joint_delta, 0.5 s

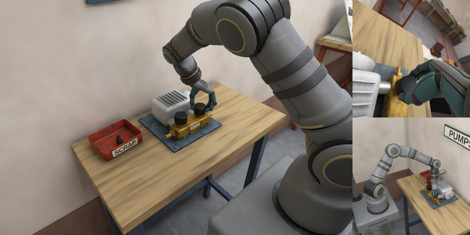R joints -30 39 -39 93 -2 69 119, 468 -71 904, 8 12 -99, -56 -82 -14, 34, tips 12 16 104, 18 63 105, 3 62 105. Torso joints 534. Base. Camera 15 385 1325, 64 -50 -59, -62 -78 -1

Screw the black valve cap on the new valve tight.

R542560490412600619651485t503528491i499479494m500489497
